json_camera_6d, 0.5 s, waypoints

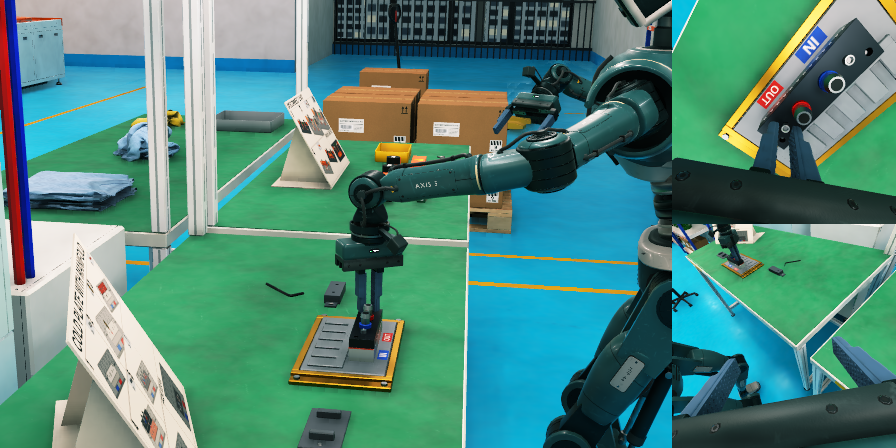R 453 -231 2266, -57 70 -43, -73 -19 66, 110. L 58 143 1615, 0 96 26, -95 8 -31, 14. Base. Camera 626, 2 -97 -26
{"right": {"position": [0.453, -0.231, 2.266], "rotation": [-0.380, -0.692, -0.614, -0.725, -0.189, 0.662], "gripper": 0.110}, "left": {"position": [0.058, 0.143, 1.615], "rotation": [0.324, 0.250, -0.913, -0.946, 0.081, -0.313], "gripper": 0.014}, "base": [0.000, 0.000, 0.000]}

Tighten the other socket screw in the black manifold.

{"right": {"position": [0.453, -0.231, 2.267], "rotation": [-0.381, -0.692, -0.614, -0.725, -0.188, 0.662], "gripper": 0.110}, "left": {"position": [0.054, 0.142, 1.613], "rotation": [0.771, 0.174, -0.613, -0.637, 0.197, -0.745], "gripper": 0.014}, "base": [0.000, 0.000, 0.000]}
